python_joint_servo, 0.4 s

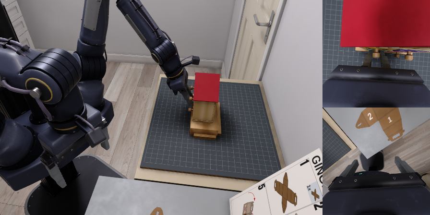R joints -34 21 -14 82 -14 85 23, 449 -121 256, 0 0 -100, 0 -100 0, 110. L joints -14 9 -37 124 -51 19 49, 413 386 80, 41 23 -88, 49 -87 0, 23. Torso joints 438. Base. Camera 782 -276 700, -46 59 -66, 80 61 -1
right.servo_j([-0.596, 0.374, -0.240, 1.430, -0.236, 1.477, 0.403])
right.gripper.move(0.110)
left.servo_j([-0.252, 0.159, -0.651, 2.167, -0.891, 0.327, 0.854])
left.gripper.move(0.023)
torso.move(0.438)
base.move(0.000, 0.000, 0.000)

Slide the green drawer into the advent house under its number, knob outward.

left.servo_j([-0.280, 0.130, -0.670, 2.197, -0.941, 0.331, 0.904])
